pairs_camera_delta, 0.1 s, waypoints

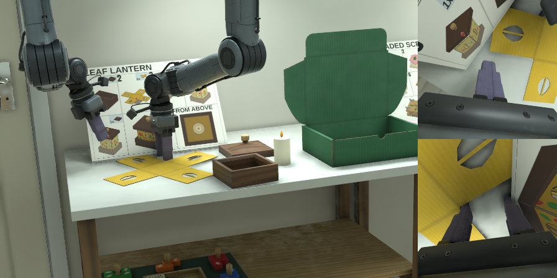R -131 46 1866, 6 97 23, -34 -20 92, 53. L -309 -10 1814, 34 86 39, 66 8 -75, 0. Base. Camera 481, -6 -97 -23

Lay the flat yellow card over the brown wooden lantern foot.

R: position x=+1 y=+1 z=-2 grip=+2 | L: position x=+0 y=+0 z=+0 grip=+1 | base forward=+0 left=+0 turn_left=+0.0
